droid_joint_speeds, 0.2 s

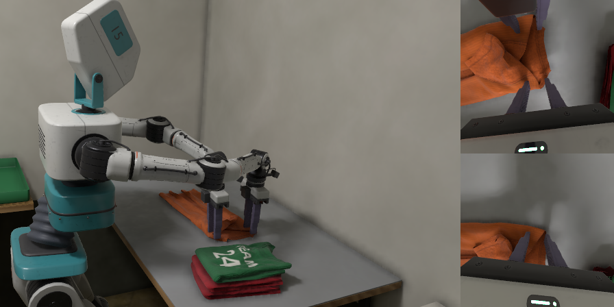R joints 82 13 -85 48 84 -85 -143, 611 -122 25, 0 5 -100, -3 -100 -5, 39. L joints 88 -14 -100 60 88 -82 73, 469 -119 26, 7 4 -100, -2 -100 -4, 41. Torso joints 320. Base. Camera -210 -1460 725, 45 85 -27, 89 -45 8

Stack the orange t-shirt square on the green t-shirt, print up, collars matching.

[-0.04, 0.02, 0.00, 0.02, -0.02, 0.04, 0.00, 0.69, -0.05, -0.04, -0.02, -0.09, -0.01, 0.00, -0.05, 0.70, 0.000, 0.000, 0.000, 0.00]
